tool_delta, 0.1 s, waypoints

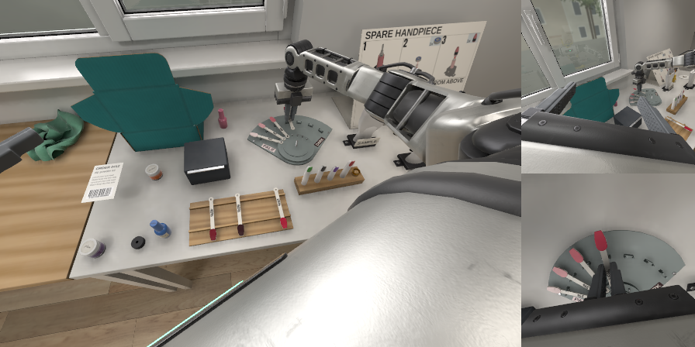R 102 479 565, 0 100 0, 99 0 16, 9. L -314 145 182, 41 7 91, 83 38 -41, 110. Base. Head -33 56. Camera 525, 0 83 56, 100 0 0

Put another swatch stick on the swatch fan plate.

R500499505499501501491 L500500499 B500500500 E504498
